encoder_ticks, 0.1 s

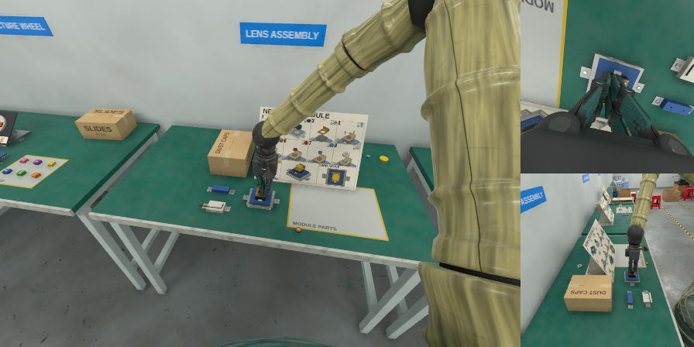R joints 131 20 22 107 -50 -39 -113, 718 -188 69, 0 0 -100, 41 91 0, 5. Torso joints 610. Base. Camera 132 -21 667, 73 -19 -65, -25 -97 0
3540,2278,2294,3271,1477,1602,762,5,610,0,0,2048

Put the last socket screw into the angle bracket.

3538,2277,2293,3270,1476,1604,763,0,610,0,0,2048
